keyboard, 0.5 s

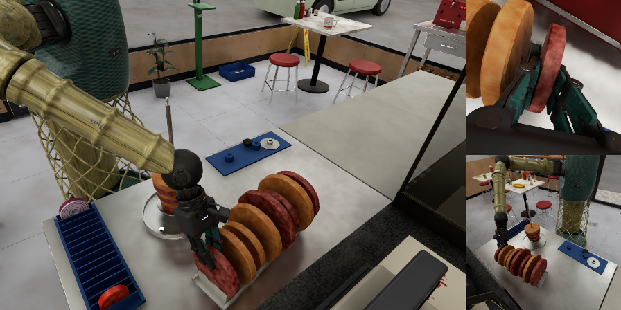R -23 621 422, 28 93 -24, -67 1 -74, 20. Camera 744, 3 60 80, 100 -5 0

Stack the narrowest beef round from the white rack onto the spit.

> a1 r30 x8
